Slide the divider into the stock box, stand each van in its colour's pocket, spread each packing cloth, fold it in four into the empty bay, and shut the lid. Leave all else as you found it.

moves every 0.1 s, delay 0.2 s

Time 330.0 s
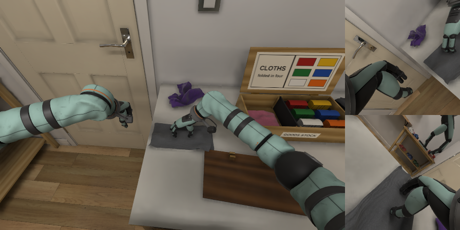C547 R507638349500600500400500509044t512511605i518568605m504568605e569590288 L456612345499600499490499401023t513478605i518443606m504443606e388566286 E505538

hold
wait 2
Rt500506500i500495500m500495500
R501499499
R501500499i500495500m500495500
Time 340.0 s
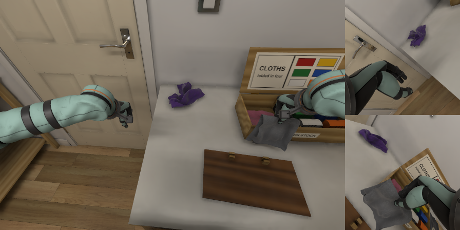C547 R583597335514599499505500600000t513530605i519540605m507541605e626558257 L456612346499600499490499401023t513478605i518443606m504443606e388566286 E505538

R515509498500500497500
R512507498
R510505498500500498500
R506502499
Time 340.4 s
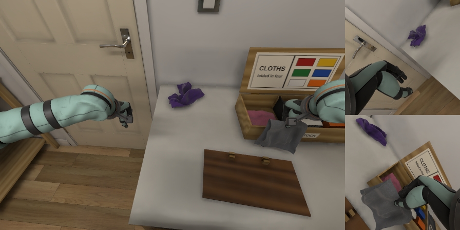C547 R590602335519598499505500600000t513530605i519540605m507541605e627558253 L456612346499600499490499401023t513478605i518443606m504443606e388566286 E505538

R503501499
R501500499
hold
hold
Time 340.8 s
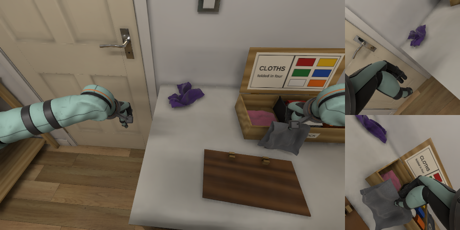C547 R593604334520598499505500600000t513530605i519540605m507541605e628559252 L456612346499600499490499401023t513478605i518443606m504443606e388566286 E505538

hold
hold
R499498499
hold
R499498499
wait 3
R500500502
R500502505500500499500
R500504510
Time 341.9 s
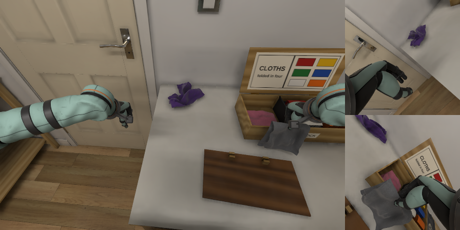C547 R593604335520598499505500600000t513530605i519540605m507541605e628559252 L456612346499600500490499401023t513478605i518443606m504443606e388566286 E505538

R501506514500500499500
R501507515
R501507516501500499500
R501507516501500498500
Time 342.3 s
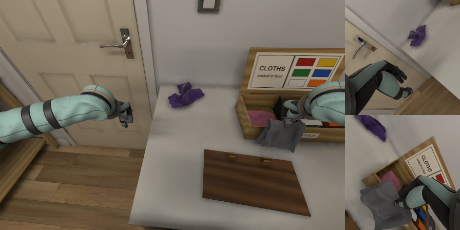C547 R593607340521598498505501600000t513530605i519540605m507541605e626562255 L456612346499600499490499401023t513478605i518443606m504443606e388566286 E505538

R501507516
R500507517
R500507517
R501507517
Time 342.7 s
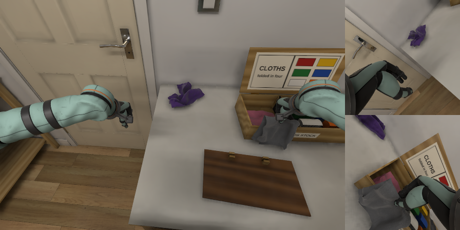C547 R594611348523597498505500600000t513530605i519540605m507541605e623566261 L456612346499600500490499401023t513478605i518443606m504443606e388566286 E505538

R501506517
R500506516
R501508516500500500500
R501509516499500500500
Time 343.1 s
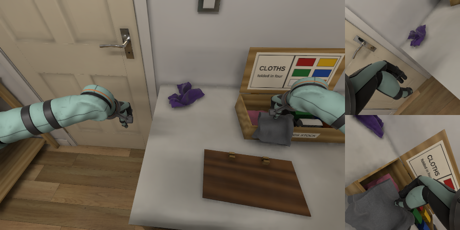C547 R594614356523597498505500600000t513530605i519540605m507541605e618569266 L456612346499600500490499401023t513478605i518443606m504443606e388566286 E505538

R500509516499500500500
R500509515499500500500
R500509515499500500500
R501510515498500500500
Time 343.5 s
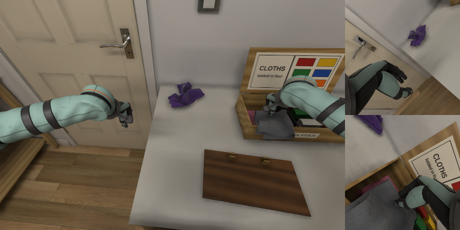C547 R595619364522597496505503600000t513530605i519540605m507541605e613572272 L456612346499600499490499401023t513478605i518443606m504443606e388566286 E505538

R501511514497500501500
R501511514497500501500
R501511514497500502500
R501510513498500502500
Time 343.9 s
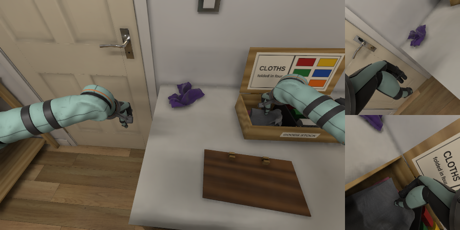C547 R595625371521597492505507600000t513530605i519540605m507541605e606574278 L456612346499600500490499401023t513478605i518443606m504443606e388566286 E505538

R500509511498500502500
R500507509498500501500
R500505507498500501500
R500503503
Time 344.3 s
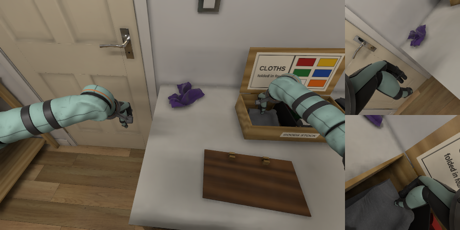C547 R596630377518598487505512599000t513530605i519540605m507541605e594574286 L456612345499600499490499401023t513478605i518443606m504443606e388566286 E505538

R500500501
R500499499500501500500
hold
hold
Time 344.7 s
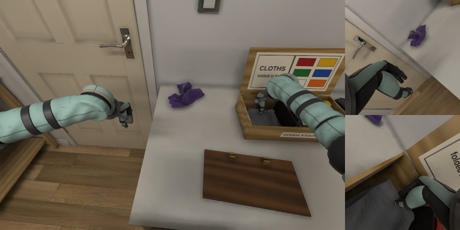C547 R596632378517597486505514599000t513530605i519540605m507541605e590574288 L456612345499600499490499401023t513478605i518443606m504443606e388566286 E505538

R500498498
Ri497483491
Rt502523490i498490495m497497497
R500497498t501506497i499504500m497507500
Rt500494499i500514501m498513500
Rt500491500i499517501m499514501
Rt500489500i499513499
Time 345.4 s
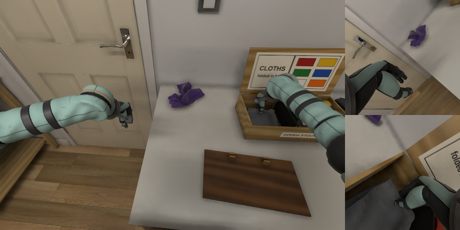C547 R596632379517597485505514599000t512532604i518543605m504545605e590574289 L456612345499600499490499401023t513478605i518443606m504443606e388566286 E505538

R499498498t500495500i500505499m500504500
hold
Ri500499500
R500497498
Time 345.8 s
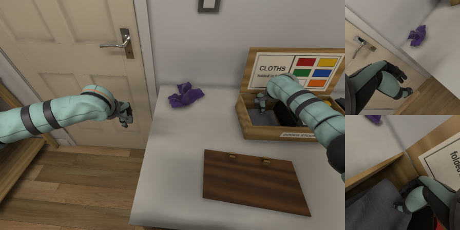C547 R596632379517597485505514599021t513523604i518557605m504556605e590574289 L456612345499600499490499401023t513478605i518443606m504443606e388566286 E505538

hold
R500497498
R500496498
hold
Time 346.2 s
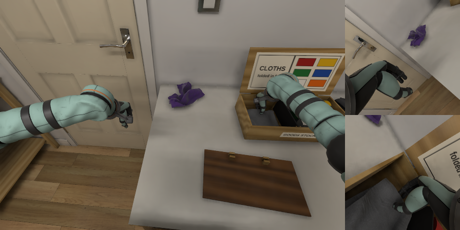C547 R596631379517597485505514599021t513523604i517556605m504556605e590574289 L456612345499600499490499401023t513478605i518443606m504443606e388566286 E505538

hold
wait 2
R499498497
hold
R500498497
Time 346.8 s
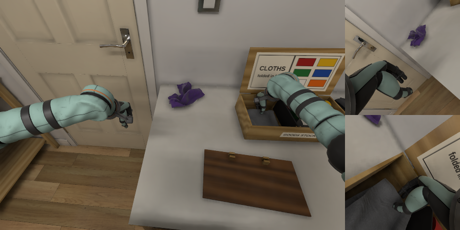C547 R596631379517597485505514599021t513523604i517556605m504556605e590574289 L456612345499600499490499401023t513478605i518443606m504443606e388566286 E505538

hold
hold
R500494497
R500489496501500501500
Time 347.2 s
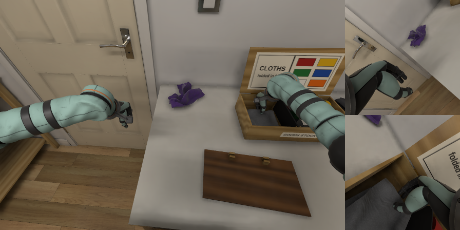C547 R596631378517597485505514599021t513523604i517556605m504556605e590574289 L456612345499600499490499401023t513478605i518443606m504443606e388566286 E505538

R500483496503499502500
R499479495503499502500
R498477493503500502500
R498477492503501503500
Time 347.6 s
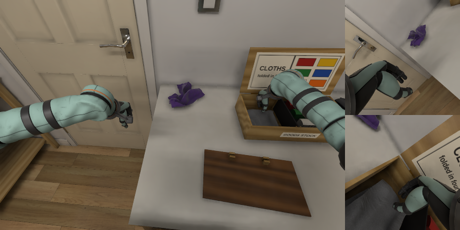C547 R596626378515598488505511599021t513523604i517556605m504556605e594573287 L456612345499600499490499401023t513478605i518443606m504443606e388566286 E505538

R497478490503500503500
R495479488503500503500
R495479486503500503500
R495480486503500503500
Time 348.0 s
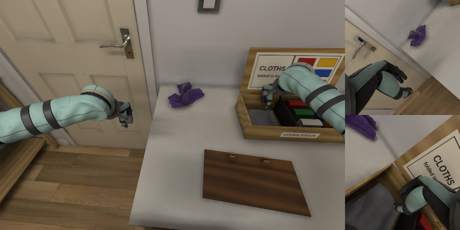C547 R594617374512599493504506600021t513523604i517556605m504556605e602571282 L456612346499600499490499401023t513478605i518443606m504443606e388566286 E505538

R495481488502500503500
R495483489502500503500
R496486491502500502500
R497489492501500501500
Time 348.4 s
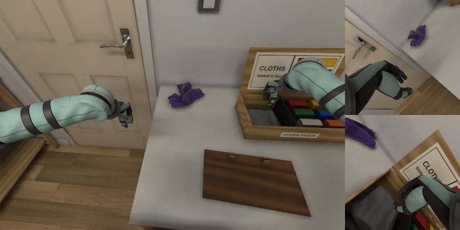C547 R592608369507600498504502600021t513523604i517556605m504556605e610569276 L456612346499600499490499401023t513478605i518443606m504443606e388566286 E505538

R497492494501500501500
R499494497
R500497498
hold
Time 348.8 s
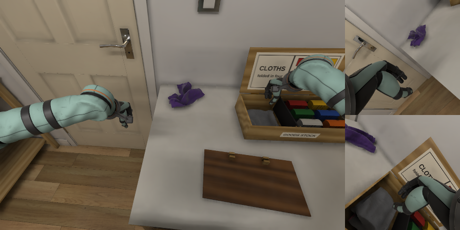C547 R591605367506600500505500600021t513523604i517556605m504556605e612569274 L456612346499600499490499401023t513478605i518443606m504443606e388566286 E505538

hold
hold
hold
R499498499
R499498500
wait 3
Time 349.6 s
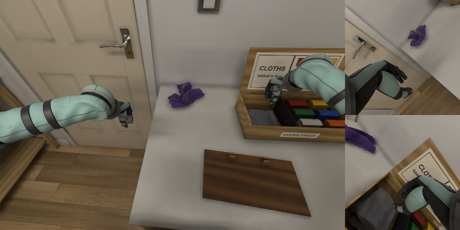C547 R591605367506600499504500600021t513523604i517556605m504556605e612568274 L456612346499600499490499401023t513478605i518443606m504443606e388566286 E505538

R494498495500498501500t500495500i500505500m500505500 L503500505501502499500t500504500i500496500m500496500
R487498492500495502500 L508502511502504499500
R480497488500491502500e504499497 L513505518503506499500
R473496484500488502500 L516507524504509499500
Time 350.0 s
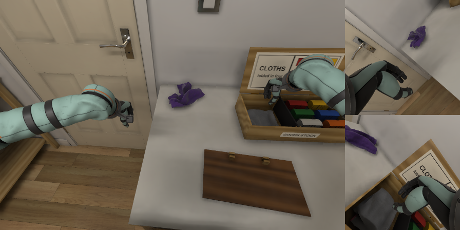C547 R588604366504600500501500600027t513520604i517559605m504559605e613569273 L458613348500600501487501401028t513480605i518440606m504440606e389568287 E505538

R468497483500487503500 L518508528504510499500
R466499484500486503500 L519507530504511498500
R465501485500485502500 L520508530504511498500
R464503486500484501500 L520508530505511498500
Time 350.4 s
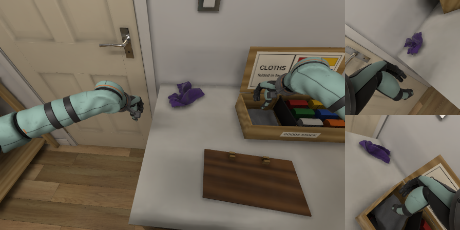C547 R574604359501600501481500598030t513518604i517561605m504561605e614569271 L465616361502600505472506404030t513482605i518439606m504439606e397572292 E505538

R463505487500484501500 L520508530505511498500
R464505489500485501500 L520508530505510498500
R466505490500485500500 L519508528505510498500
R469505491500486500500 L517507525504509499500
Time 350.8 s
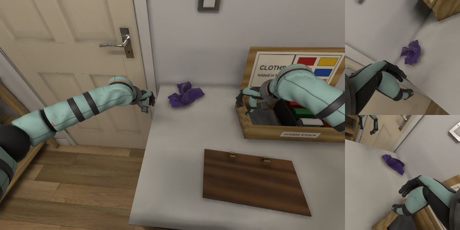C547 R558606353500600501459499591030t512518604i517561605m504561605e612572273 L475621375506599511457512410030t513482605i518439606m504439606e408576298 E505538

R475504492500489501500 L513505520503507499500
R481502493500492500500 L510503515503506499500
R487501495500495500500 L507501510503504499500
R492500496500497500500 L504500505
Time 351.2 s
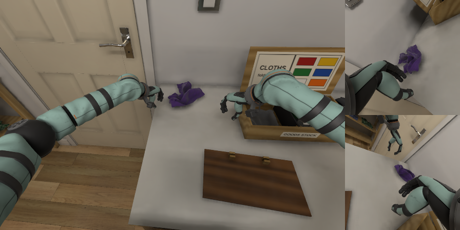C547 R547609350500600501443499582030t512518604i517561605m504561605e608575275 L481624384509599514447516417030t513482605i518439606m504439606e419577301 E505538

R496499497 L502499502501501500500
hold
hold
hold
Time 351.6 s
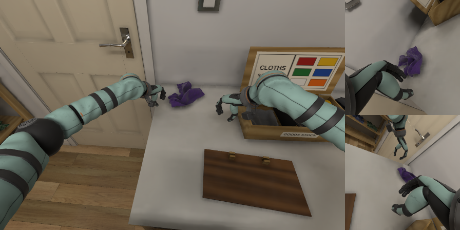C547 R545609349500600501441499581030t512518604i517561605m504561605e607575276 L482624387510598515445518418030t513482605i518439606m504439606e421577302 E505538

hold
L499498498
hold
L499499498
hold
L499498498
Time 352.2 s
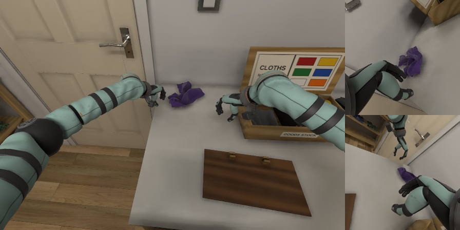C547 R545609349500600501441499581030t512518604i517561605m504561605e607575276 L482624387510598515445518418030t513482605i518439606m504439606e421577302 E505538

hold
L501498499500499500500t500497500i500503500m500503500
L505496501498494500500t500493499i500505499m500503499
L510494503497490501500t500497500i500503500
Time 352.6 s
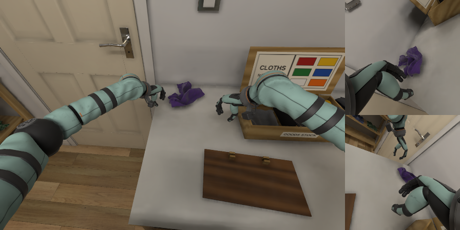C547 R545609349500600501441500581030t512518604i517561605m504561605e607575276 L482624386510598515446518418030t513482605i518439606m504439606e421577302 E505538

L514492505497487502500t500492499i500505499m500503499
L516492506496485501500t500501500i500499500m500501500
L515492506496484501500i500499500
L515492507496484502500
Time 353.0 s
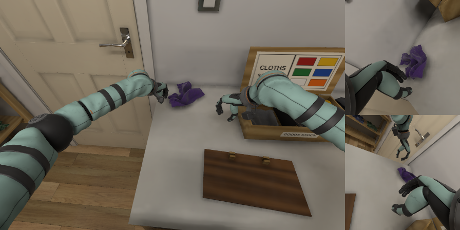C547 R545609349500600501441500581030t512518604i517561605m504561605e607575276 L488622389506599511462512408019t513475604i518444605m504443605e430575305 E505538

L516492507496485502500
L515492506496485501500
L513492505497486501500
L511493504497488502500
